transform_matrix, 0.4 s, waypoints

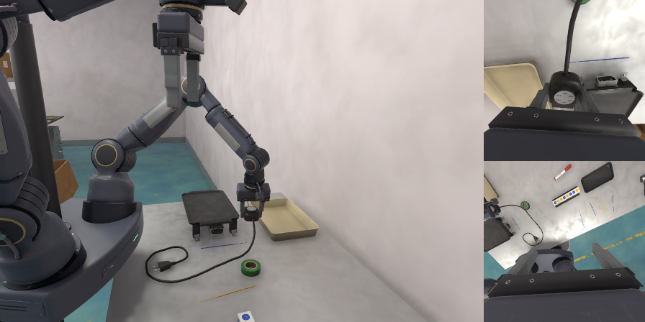R 405 -185 549, 0 0 -100, 0 -100 0, 110. L 515 269 116, -5 25 -97, -99 -16 1, 54. Base. Camera 539 -678 581, -6 96 -27, 100 8 3
right matrix: 1.000 0.000 -0.002 0.405 0.000 -1.000 0.001 -0.185 -0.002 -0.001 -1.000 0.549; gripper: 0.110
left matrix: 0.155 -0.987 -0.050 0.515 -0.954 -0.162 0.253 0.269 -0.258 0.008 -0.966 0.116; gripper: 0.054
base: 0.000 0.000 0.000

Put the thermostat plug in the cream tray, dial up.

right matrix: 1.000 0.000 -0.001 0.405 0.000 -1.000 0.000 -0.185 -0.001 0.000 -1.000 0.549
left matrix: -0.051 -0.999 0.012 0.595 -0.964 0.052 0.261 0.399 -0.261 0.002 -0.965 0.106; gripper: 0.045
